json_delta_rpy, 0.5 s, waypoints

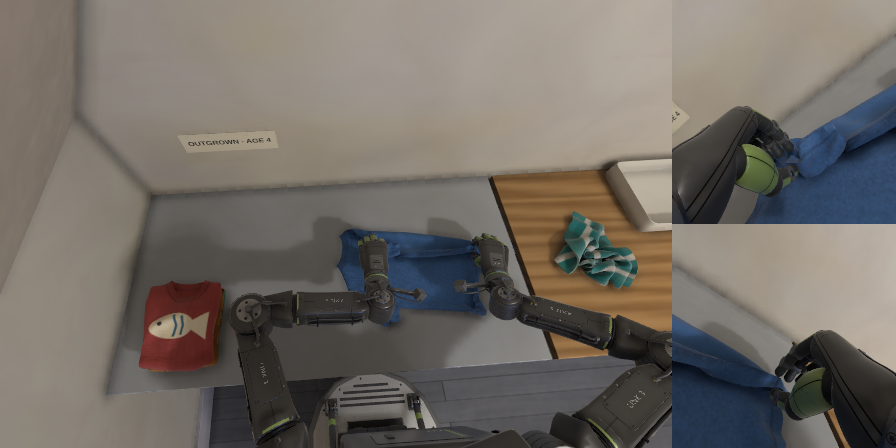R 535 -295 36, 49 -10 -87, 85 -19 50, 16, tips 15 31 124, 21 62 125, 4 62 125, -14 65 122, -29 67 110. L 542 5 48, 50 -3 -86, -86 5 -51, 17, tips 15 -31 124, 22 -63 126, 3 -64 126, -13 -63 122, -29 -68 110. Base. Camera 181 147 920, 46 -3 -89, -6 -100 0

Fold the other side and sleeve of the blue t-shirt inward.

{"right": {"position": {"x": -2.0, "y": -0.6, "z": -0.3}, "rotation": {"roll": 0.8, "pitch": 4.2, "yaw": -0.2}, "grip": 0.32, "thumb": {"thumb_x": 0.0, "thumb_y": -7.5, "thumb_z": 0.3}, "index": {"index_x": 0.1, "index_y": 8.1, "index_z": 0.0}, "middle": {"middle_x": 0.2, "middle_y": 7.8, "middle_z": 0.3}, "ring": {"ring_x": 1.1, "ring_y": 5.0, "ring_z": 0.0}, "little": {"little_x": 1.5, "little_y": 5.0, "little_z": -0.5}}, "left": {"position": {"x": -2.3, "y": 0.2, "z": 2.2}, "rotation": {"roll": 0.2, "pitch": 4.5, "yaw": 0.0}, "grip": 0.32, "thumb": {"thumb_x": 0.2, "thumb_y": 7.2, "thumb_z": 0.5}, "index": {"index_x": -1.1, "index_y": -6.8, "index_z": 0.2}, "middle": {"middle_x": 0.6, "middle_y": -6.0, "middle_z": -0.5}, "ring": {"ring_x": 0.0, "ring_y": -6.2, "ring_z": -0.5}, "little": {"little_x": 1.5, "little_y": -3.7, "little_z": -0.8}}, "base": {"forward": 0.1, "left": -0.1, "turn_left": 0.0}}
